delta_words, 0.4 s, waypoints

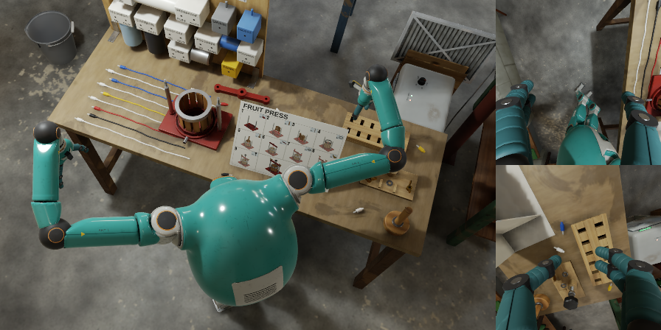R 478 1554 999, 0 100 0, 60 0 80, 50, tips 0 -34 146, 12 33 147, -12 33 146. L -562 1456 698, 0 100 1, 49 -1 87, 126, tips 0 75 145, 12 -74 147, -12 -74 147. Base. Camera 1771, 2 90 44, 100 -3 0

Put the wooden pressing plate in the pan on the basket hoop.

R right 20 down 12 tipaway 0 open 1t500500500i500500500m500501501 L left 1 down 1 tipaway 0 B501500500
